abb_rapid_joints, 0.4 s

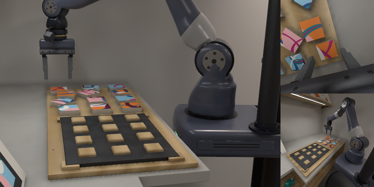R joints 14 40 73 1 67 -115, 556 -119 75, 0 1 -100, 98 19 0, 67. Torso joints 426. Camera 323 1143 338, -3 -97 -25, -100 3 2
MoveAbsJ [13.8,40.5,72.5,0.7,67.4,-115.0], vmax, fine, tool0;
g_MoveTo 66.6;
Set_torso [426.1];

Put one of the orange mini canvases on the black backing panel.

MoveAbsJ [13.6,40.7,72.8,0.3,66.7,-114.8], vmax, fine, tool0;
